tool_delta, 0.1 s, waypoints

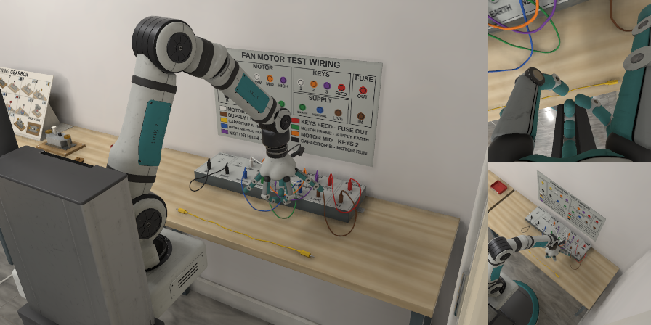R 73 704 1104, 5 100 0, -18 1 -98, 17, tips 0 -16 133, 113 -37 129, 10 14 132, -10 13 132, -107 -35 134. Base. Camera 814, -2 46 89, 100 5 0

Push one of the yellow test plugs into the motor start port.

R531565521498495546499t500499500i500500500m500500500r500500500l497499497 B500500500
